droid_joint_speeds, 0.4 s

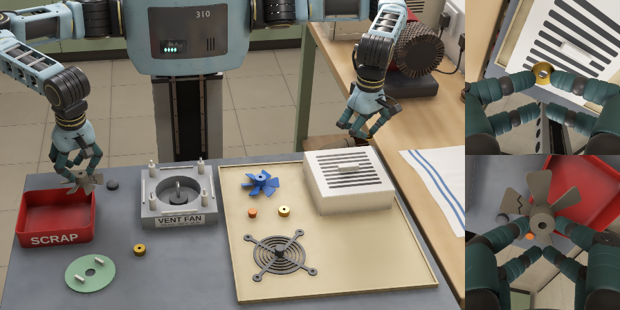R joints 108 55 -104 99 -78 97 -74, 458 -275 139, -13 -7 -99, 45 -89 0, 21, tips 19 -19 131, 19 19 131, -19 7 127, -19 -8 128. L joints 124 81 -119 112 -83 93 -31, 414 377 135, 0 0 -100, 49 -87 0, 11, tips 19 14 109, 19 -14 109, -19 -10 106, -19 11 107. Torso joints 682. Base. Camera 1542 -83 977, -79 11 -61, 13 99 0

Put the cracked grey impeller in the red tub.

[-0.07, 0.16, -0.09, -0.12, -0.13, -0.10, -0.29, 0.94, 0.000, 0.000, 0.000, 0.000, 0.000, 0.000, 0.000, 0.000, 0.000, 0.000, 0.000, 0.000, 0.00, 0.00, 0.00, 0.00, 0.00, 0.00, 0.00, 1.00, 0.000, 0.000, 0.000, 0.000, 0.000, 0.000, 0.000, 0.000, 0.000, 0.000, 0.000, 0.000, 0.000, 0.000, 0.000, 0.000]
